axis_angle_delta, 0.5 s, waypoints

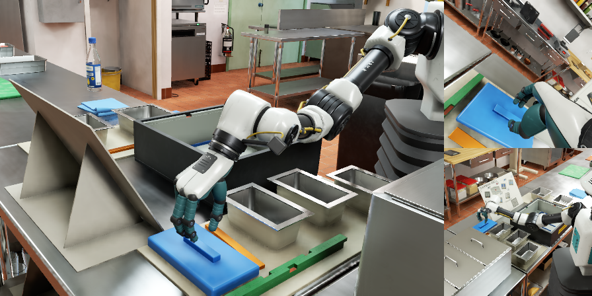R 577 -589 977, 0 0 -100, 76 -65 0, 33, tips 15 22 125, 24 70 125, 6 71 125, -10 40 66, -21 39 59. Base. Camera 1261 -459 1395, -93 -14 -35, -16 99 4

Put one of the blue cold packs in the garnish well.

position: -0.1 0.0 -3.4; rotation: 0.34 -0.59 0.73 0.5; thumb: 0.0 0.0 0.0; index: 0.0 0.0 0.0; middle: 0.0 -0.1 0.0; ring: 0.0 0.0 0.0; little: 0.0 0.0 0.0
base: 0.0 0.0 0.0
